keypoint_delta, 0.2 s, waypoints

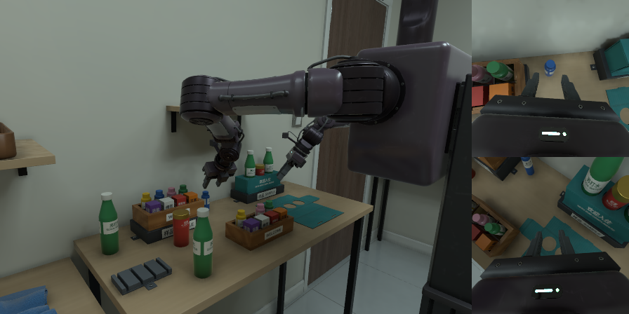R 190 314 1146, -57 82 4, 8 0 100, 33. L -83 329 1055, -34 76 56, 86 0 52, 46. Base. Camera 458, 1 20 98, 100 -3 0

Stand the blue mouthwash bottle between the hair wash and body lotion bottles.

R500500500 L496505506 B500500500
